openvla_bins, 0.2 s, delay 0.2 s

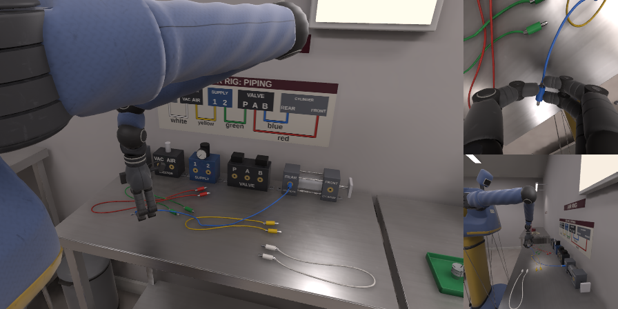R -276 181 969, 0 89 45, 50 39 -77, 5, tips 0 -14 158, 15 13 160, -15 14 160. Base. Camera 636, 1 -90 -43

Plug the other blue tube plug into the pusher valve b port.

144 108 125 162 148 145 0 128 128 128 128 128 128 128 128 128 128 128 128
